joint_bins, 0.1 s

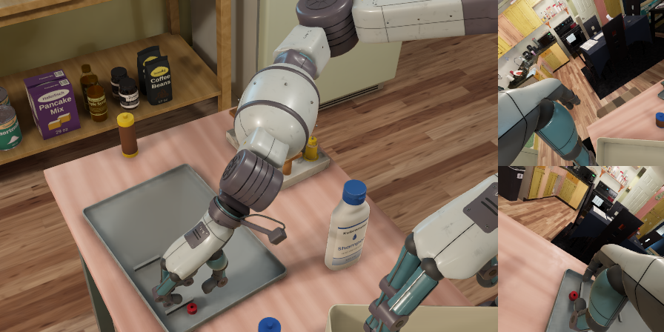R joints 79 48 -78 94 39 -57 57, 805 -240 923, 6 0 -100, 100 0 6, 22, tips 24 29 133, 25 88 135, 9 54 92. L joints 105 46 -63 112 66 -97 58, 686 157 1331, 0 0 -100, -100 0 0, 119, tips 22 14 152, 30 -130 154, 6 -130 154. Torso joints 533. Base. Camera 1052 411 1886, -35 -64 -68, -88 47 2

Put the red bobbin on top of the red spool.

128 128 128 128 128 128 128 46 128 131 128 128 128 128 128 128 128 128 128 128 128 128 128 128 255 128 128 128 128 128 128 128 128 128 128 128 128 128
